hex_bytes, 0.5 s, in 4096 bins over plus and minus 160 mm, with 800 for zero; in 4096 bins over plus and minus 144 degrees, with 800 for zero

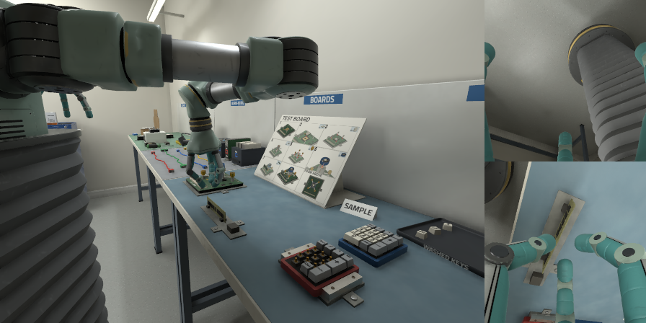R -96 206 651, 10 99 5, 92 -11 38, 24, tips 0 -20 147, 17 10 146, -17 10 146. L -571 17 772, 0 100 0, 100 0 -1, 142, tips 0 82 147, 71 -41 147, -71 -41 147. Base. Camera 300, 0 22 97, 100 1 0

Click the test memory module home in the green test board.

7FF7FA8257FB8057DBD4A800800800800800800800800800800800800800800800000800800800800800800800800800800800800
